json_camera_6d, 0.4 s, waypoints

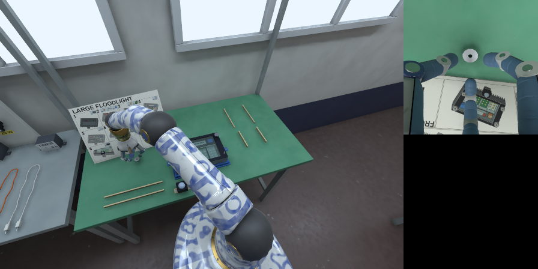R -348 104 882, 0 64 77, -100 0 0, 39, tips 0 -27 147, 24 14 146, -24 14 147. Base. Camera 1605, 0 -64 -77
{"arm": {"position": [-0.348, 0.104, 0.882], "rotation": [-0.005, 0.772, -0.635, -1.000, -0.003, 0.004], "gripper": 0.039, "thumb": [0.000, -0.027, 0.147], "index": [0.024, 0.014, 0.146], "middle": [-0.024, 0.014, 0.147]}, "base": [0.000, 0.000, 0.000]}

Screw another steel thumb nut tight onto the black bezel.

{"arm": {"position": [-0.348, 0.132, 0.918], "rotation": [0.013, 0.777, -0.630, -1.000, 0.006, -0.013], "gripper": 0.039, "thumb": [0.000, -0.028, 0.147], "index": [0.024, 0.013, 0.146], "middle": [-0.024, 0.013, 0.147]}, "base": [0.000, 0.000, 0.000]}
